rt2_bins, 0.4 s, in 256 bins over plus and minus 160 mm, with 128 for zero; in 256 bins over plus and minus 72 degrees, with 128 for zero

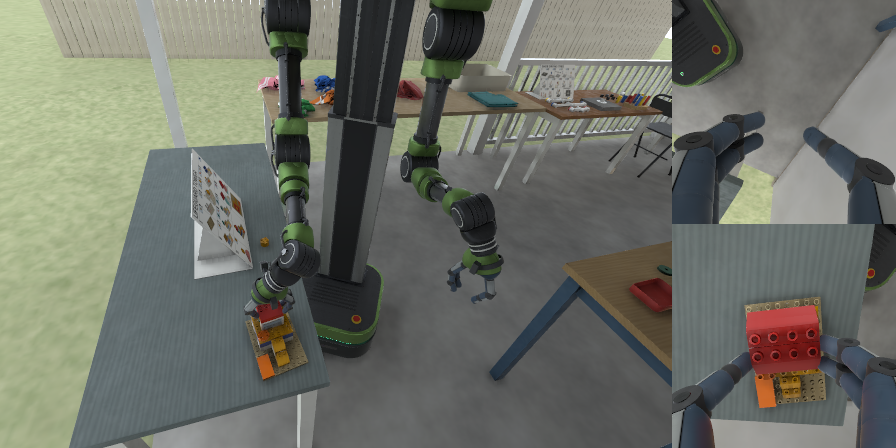R 593 -99 114, -15 -11 -98, -62 79 0, 59, tips 0 -37 145, 12 39 147, -12 40 147. L 460 402 221, 0 0 -100, 57 82 0, 38, tips 0 28 146, 12 -27 146, -12 -27 147. Base. Camera 1071 140 879, -75 -13 -65, -23 97 8

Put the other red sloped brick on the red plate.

0 99 114 149 128 127 129 115 128 121 129 128 134 128 128 134 128 128 128 128 128 128 128 180 128 128 128 128 128 128 128 128 128 128 128 128
